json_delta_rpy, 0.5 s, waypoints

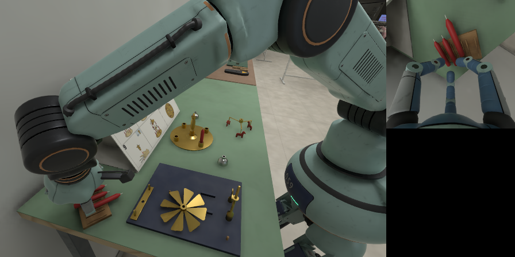R 662 126 51, 26 -32 -91, 35 91 -21, 26, tips 0 -21 146, 18 10 146, -18 10 146. Base. Camera 440 390 423, -5 -84 -55, -100 1 8

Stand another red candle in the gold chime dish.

{"arm": {"position": {"x": -35.1, "y": -9.7, "z": -5.0}, "rotation": {"roll": 9.3, "pitch": 3.4, "yaw": 33.4}, "thumb": {"thumb_x": 0.0, "thumb_y": 0.2, "thumb_z": 0.5}, "index": {"index_x": 0.0, "index_y": 0.1, "index_z": 0.4}, "middle": {"middle_x": -0.8, "middle_y": 0.0, "middle_z": 0.4}}, "base": {"forward": -0.2, "left": -0.1, "turn_left": 0.0}}
